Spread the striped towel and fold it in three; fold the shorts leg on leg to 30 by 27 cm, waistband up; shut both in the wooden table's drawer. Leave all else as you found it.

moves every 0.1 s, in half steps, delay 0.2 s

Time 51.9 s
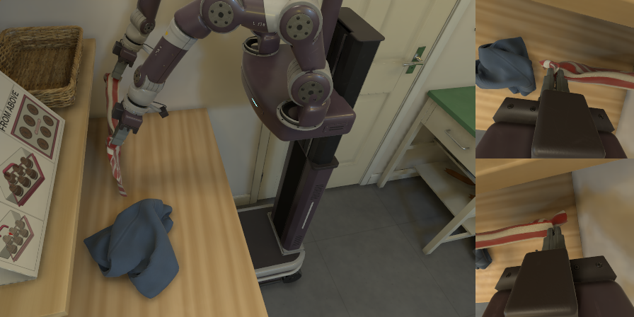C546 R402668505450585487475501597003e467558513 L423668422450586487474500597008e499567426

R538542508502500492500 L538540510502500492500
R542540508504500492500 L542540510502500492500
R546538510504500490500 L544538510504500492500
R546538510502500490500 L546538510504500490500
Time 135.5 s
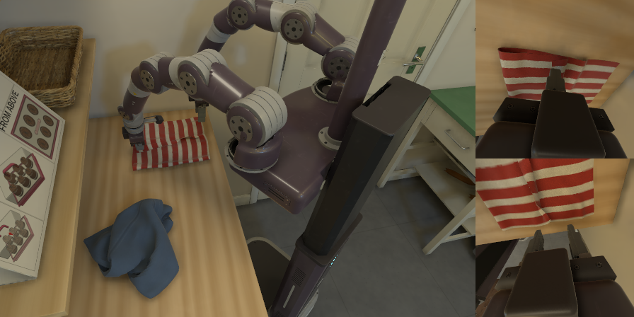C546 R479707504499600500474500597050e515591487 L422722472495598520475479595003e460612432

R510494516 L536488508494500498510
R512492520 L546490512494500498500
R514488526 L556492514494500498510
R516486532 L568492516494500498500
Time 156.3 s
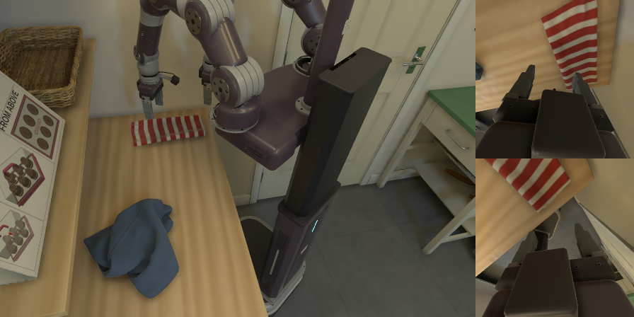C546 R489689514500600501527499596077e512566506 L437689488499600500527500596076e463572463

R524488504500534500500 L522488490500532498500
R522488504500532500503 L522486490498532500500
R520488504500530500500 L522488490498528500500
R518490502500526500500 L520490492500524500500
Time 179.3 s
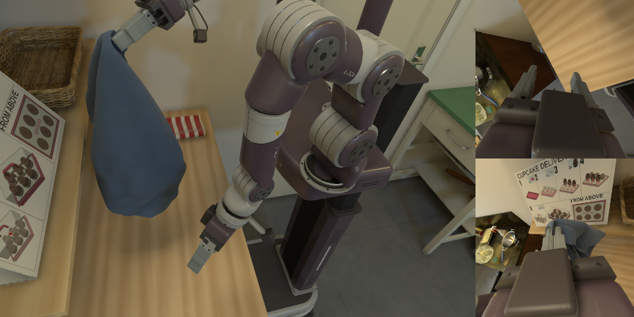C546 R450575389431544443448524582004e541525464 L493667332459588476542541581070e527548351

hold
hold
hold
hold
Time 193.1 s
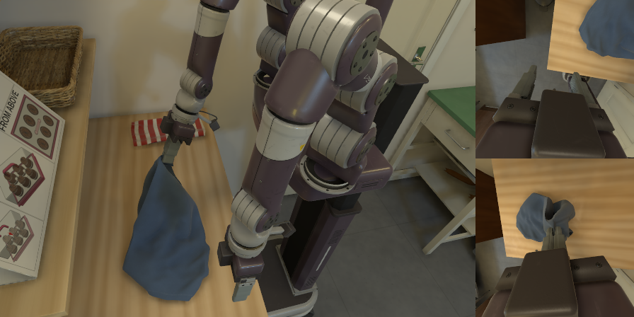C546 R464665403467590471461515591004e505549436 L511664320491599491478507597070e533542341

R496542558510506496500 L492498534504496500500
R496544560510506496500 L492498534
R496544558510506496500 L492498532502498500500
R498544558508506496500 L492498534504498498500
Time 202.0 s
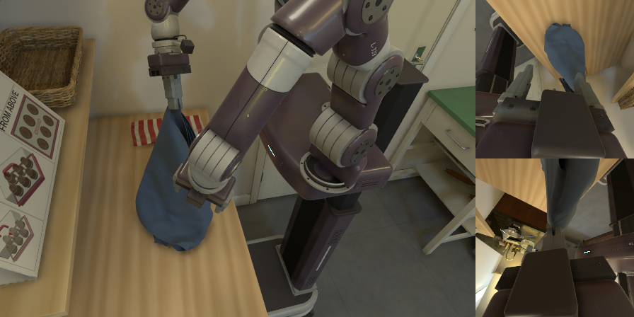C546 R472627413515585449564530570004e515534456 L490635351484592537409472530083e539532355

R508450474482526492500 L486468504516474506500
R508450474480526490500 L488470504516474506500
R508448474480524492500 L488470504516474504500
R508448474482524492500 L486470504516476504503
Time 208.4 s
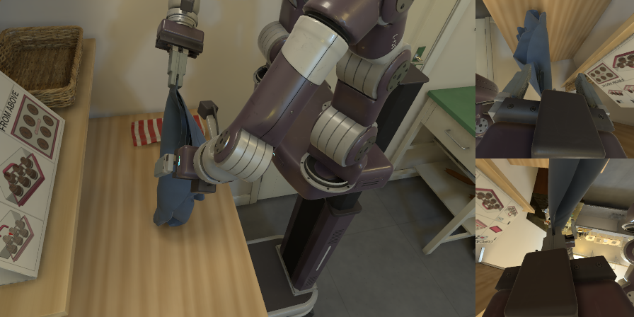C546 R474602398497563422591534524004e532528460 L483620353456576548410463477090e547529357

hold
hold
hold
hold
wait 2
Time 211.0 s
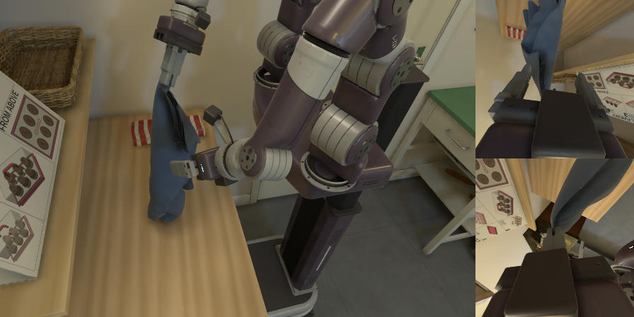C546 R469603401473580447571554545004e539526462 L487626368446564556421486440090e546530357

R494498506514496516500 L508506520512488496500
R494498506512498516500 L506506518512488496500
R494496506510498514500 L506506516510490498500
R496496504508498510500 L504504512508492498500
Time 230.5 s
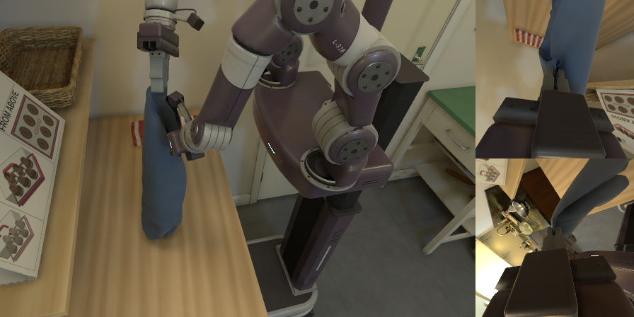C546 R466604395502577437528560575004e522527455 L473640394461572558414494449009e527537365

R506500504494516488500 L510496478488502498500
R506500504494516486500 L510496478488502498500
R506500504494516486500 L508492478488502498500
R506500504494516486500 L508492478488502498500
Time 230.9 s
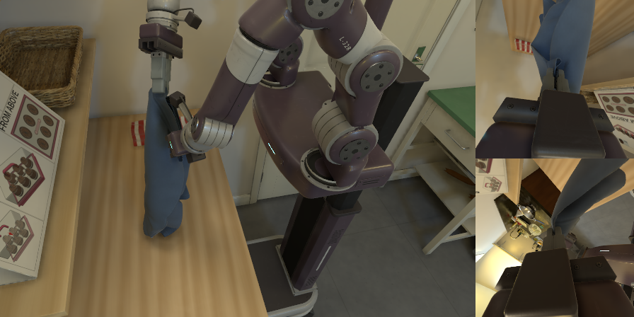C546 R467605396501574433543560568004e523527456 L475639389463577552413491451009e530535365

R506500504494516486500 L510490478488504498500
R506502504496516486500 L510490480488504498500
R508502504494518486500 L508488480488502498500
R508500504494518486500 L508486480488502498500
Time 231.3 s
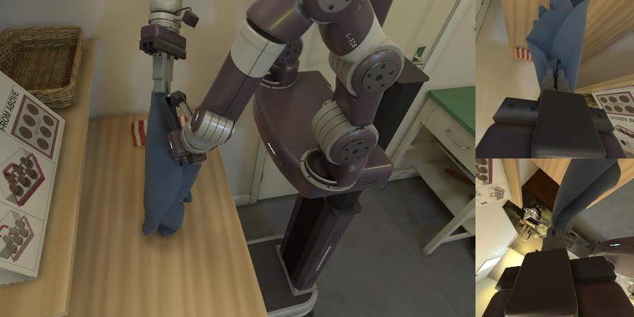C546 R468605397501571430557557559004e523527457 L476638384465581546412488454009e533532364

R508500504494516486500 L510486480488502498500
R506500504494516486500 L508486482488502498500
R506500504494516486500 L506486482488502498500
R508500502494516486500 L508486482488502498500
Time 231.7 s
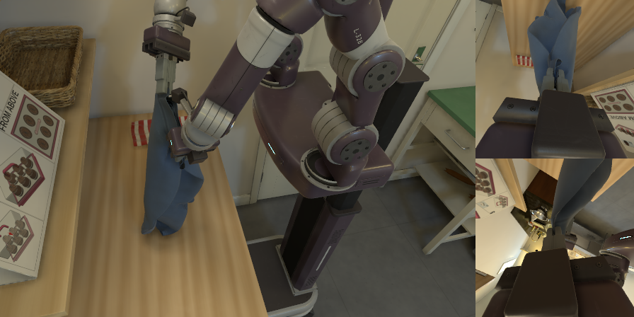C546 R469606397500569427570552549004e523527457 L477635380466586539411485457009e537530365

R508500502494516486500 L508486482488502498500
R508500502494516486500 L506484482488502498500
R508500502494518486500e502494502 L506482482488502498500e508496502
R508500502494518486500 L508482484488502498500e520492506
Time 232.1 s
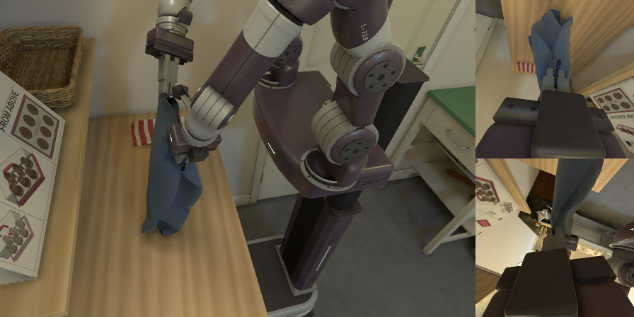C546 R469607398498565424580547538004e524527458 L478633376468589532410482459009e540528366

R508502502496516486500 L506480484488502498500e520494506
R508502504494516486500e500496500 L506480484488504498500e520494506
R508498502494516486500e500494500 L506480486488504498500e518494506
R508500502494516486500e504498502 L506480488488502498500e518494506
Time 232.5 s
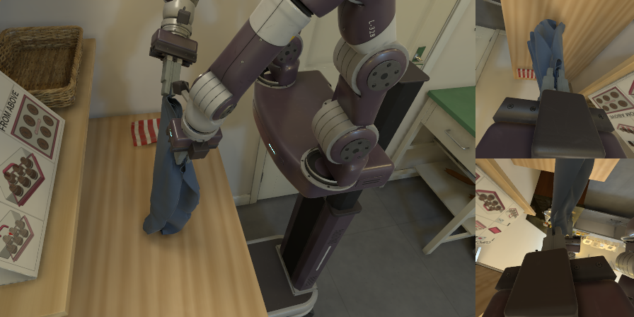C546 R471607398495563422588539526004e525527458 L479629372470592525410480462009e544526367

R508500502494516486500 L504478488488502498500e516492506
R508500504494518486500 L504478488488502498500
R508500504496518486500 L504478490488502498500
R506500502496516486500 L504480490488502498500
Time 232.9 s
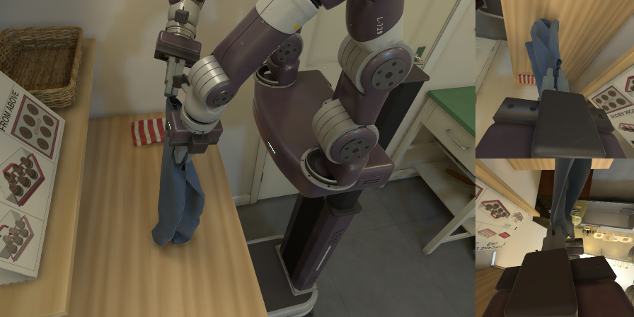C546 R472608398492560420594530513004e526526458 L480625369471594517409478466009e548525368

R506498502494516488500 L504478490488502498500
R508500502494516486500 L504478490488502498500
R508500500494518486500 L504476492488502500500
R508498500494516486500 L502474492488504500500
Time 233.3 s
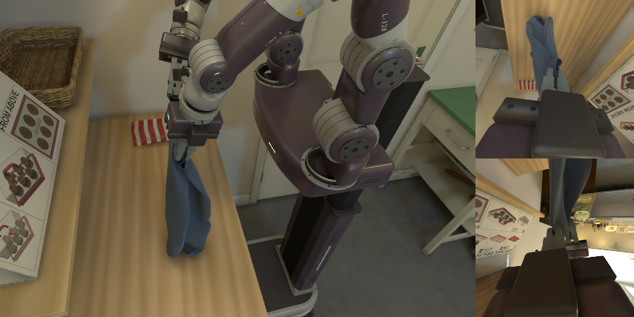C546 R473608398488558419598521501004e527526459 L480621367473596509408477469009e550523369

R508498502494516486500 L502474492488502498500
R508500502496516486500 L502476492488502498500
R508500500496516488500 L502478494490502498500
R506500500496514490500 L502480496492502498500
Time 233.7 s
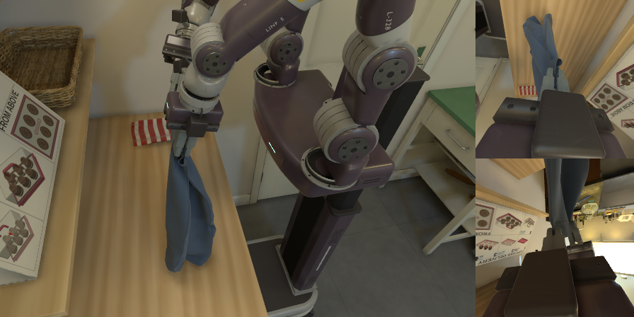C546 R474608398484555418599510488004e529526459 L480616365474596501407475473009e553523370

R506500502498510492500 L502482498494502500500
R504500502498506494500 L502486498496502500500
L502492498498500500500
R500498500500502498500
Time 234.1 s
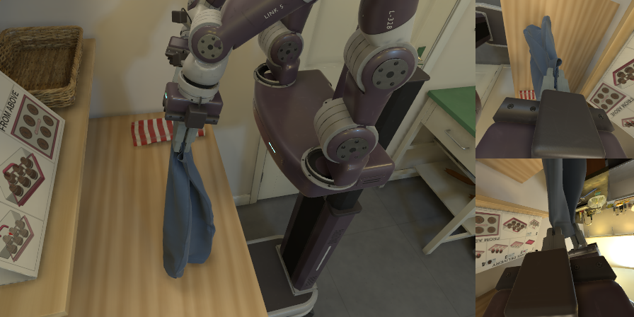C546 R475608398481554418598502478004e531525460 L480612364475597495407474476009e555522370

hold
R502500502
hold
hold
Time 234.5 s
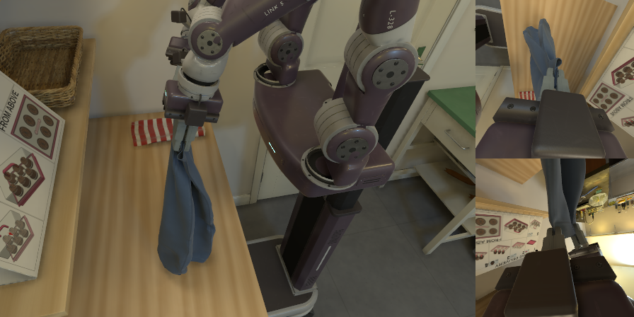C546 R475608398481554418597500477004e531525460 L480612364475597493406474476009e555522370

hold
hold
hold
hold
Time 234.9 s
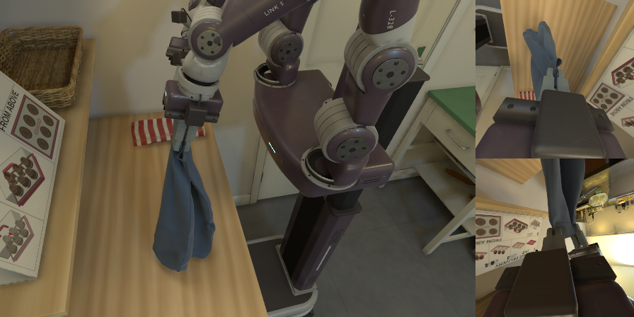C546 R476608398481554418597500477004e531525459 L480612364475597493406474476009e555522370

hold
hold
hold
hold
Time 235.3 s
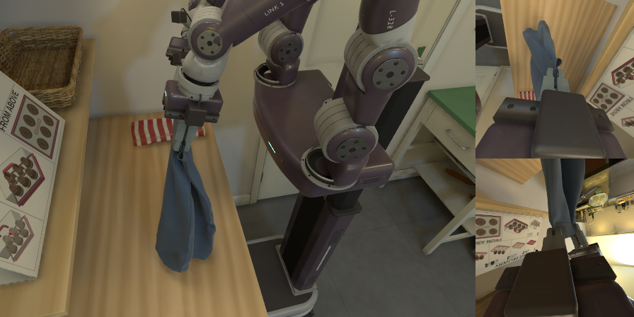C546 R476608398481554418597500477004e531525459 L480612364475597493406474476009e555522370

hold
hold
hold
hold
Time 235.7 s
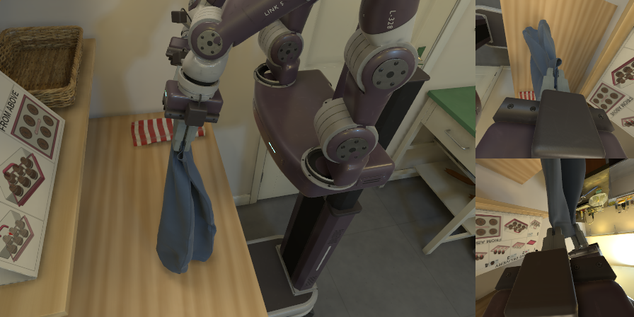C546 R476608398481554418597500477004e531525459 L480612364475597493406474476009e555522370

hold
hold
hold
hold
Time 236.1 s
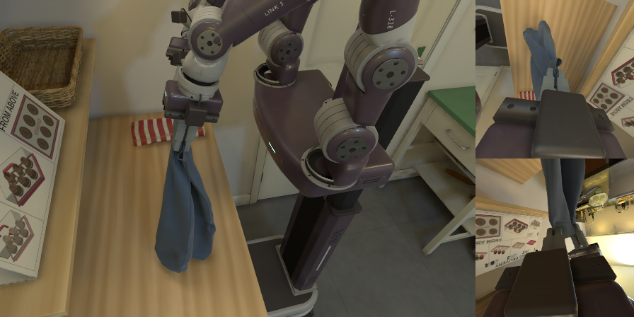C546 R476608398481554418597500477004e531525459 L480612364475597493406474476009e555522370

hold
hold
B499500500
B491500500
R502498502 B478500500
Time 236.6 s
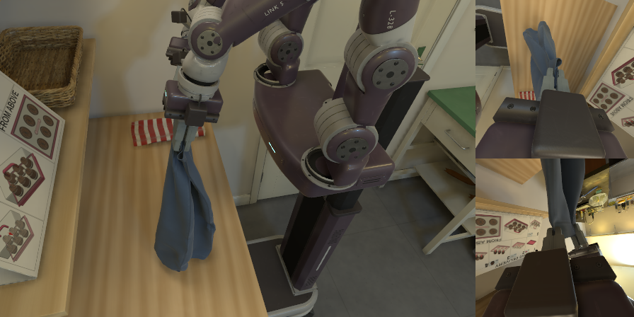C546 R476608398481554418597500477004e531525459 L480612364475597493406474476009e555522370

B463500500
B451500500
B444500500
B444500501
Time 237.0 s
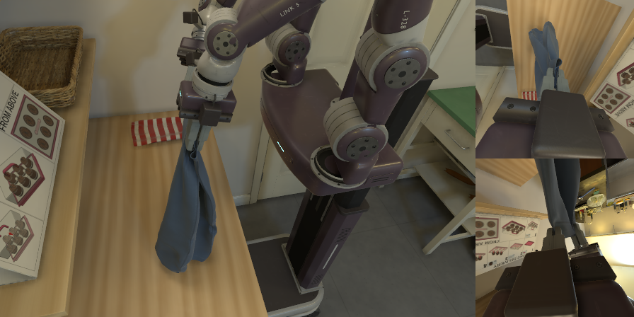C546 R484609400481554418597499477004e540525462 L489612366475597494406475476009e564522372

B450500501
B462500500
B477500500
hold
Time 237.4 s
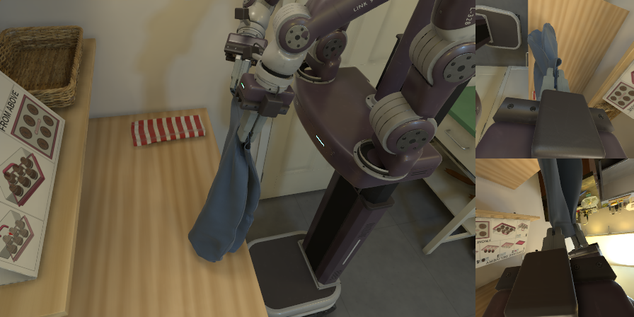C546 R510607407480554418597500477004e561525467 L515611372474596493407473476009e586522378

hold
hold
hold
hold
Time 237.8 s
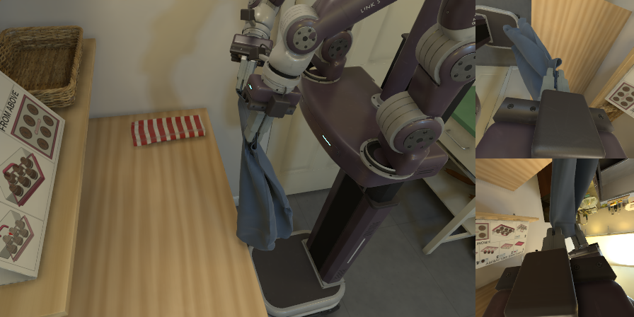C546 R511608407481554418597499477004e566525469 L516612373475597493406474476009e591523380

hold
hold
hold
hold
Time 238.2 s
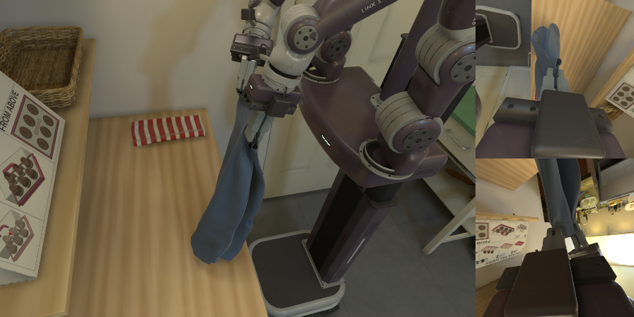C546 R512608407481554418597500477004e567525469 L517612373475596493407474476009e591522380

R500498500500500500500
L502498500
hold
hold
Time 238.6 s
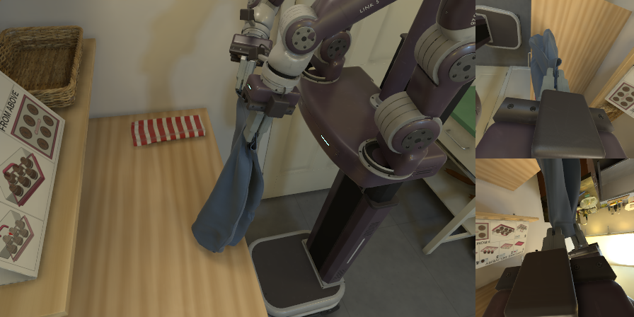C546 R511608407481554418597500477004e567525469 L516612373475597493407474476009e591522380

hold
hold
hold
hold
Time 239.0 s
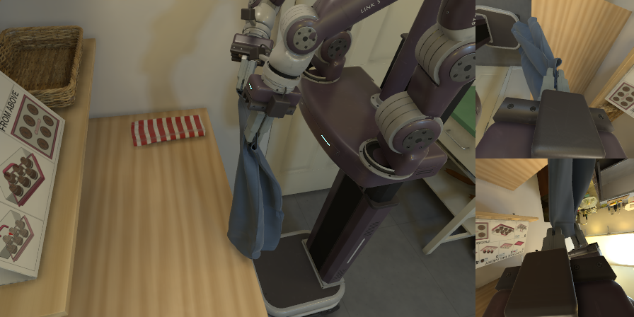C546 R512608407481554418597500477004e567525469 L516612373475597493407474476009e591522380

hold
hold
hold
hold
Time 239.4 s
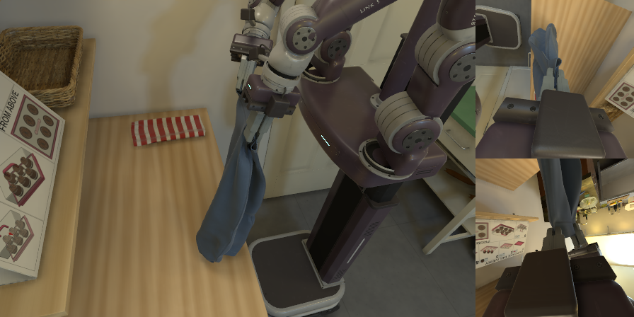C546 R511608407481554418597500477004e567525469 L516612373475597493407474476009e591522380

hold
hold
hold
hold
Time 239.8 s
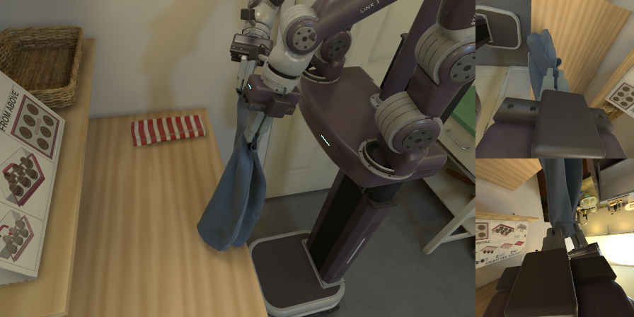C546 R511608407481554418597500477004e567525469 L516612373475597493407474476009e591522380

hold
hold
hold
hold
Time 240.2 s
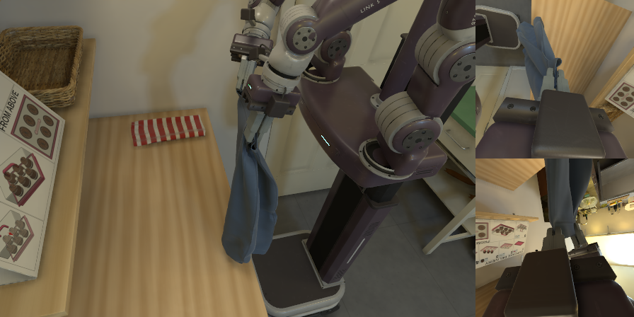C546 R511608407481554418597500477004e567525469 L516612373475597493407474476009e591522380

hold
hold
hold
hold
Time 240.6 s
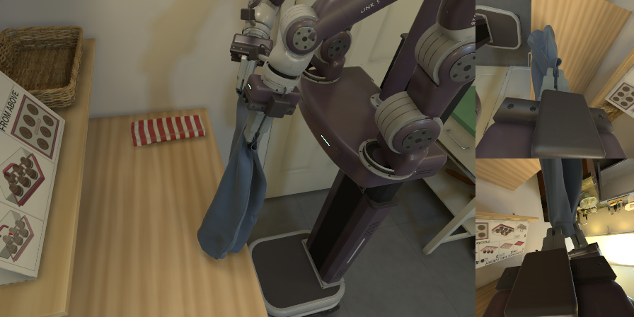C546 R511608407481554418597500477004e567525469 L516612373475597493407474476009e591522380

hold
hold
hold
hold
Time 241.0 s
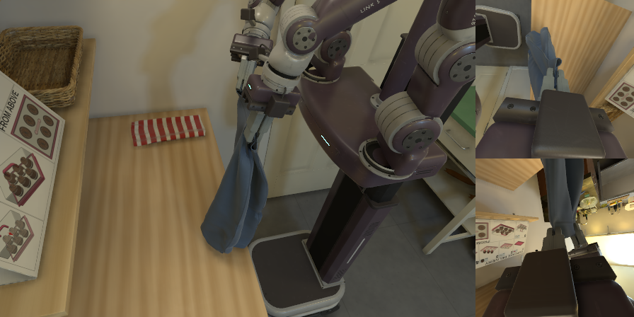C546 R511608407481554418597500477004e567525469 L516612373475597493407474476009e591522380

hold
hold
hold
hold
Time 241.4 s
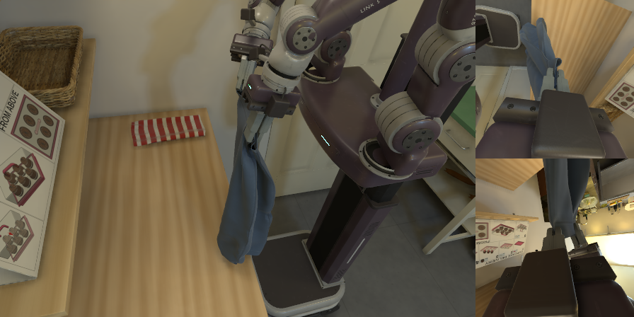C546 R511608407481554418597500477004e567525469 L516612373475597493407474476009e591522380

hold
hold
hold
hold
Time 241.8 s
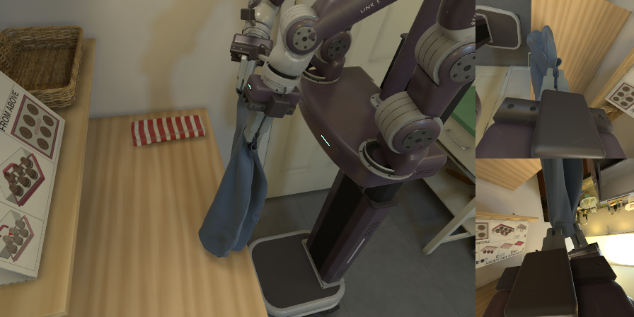C546 R511608407481554418597500477004e567525469 L516612373475597493407474476009e591522380

hold
hold
hold
hold
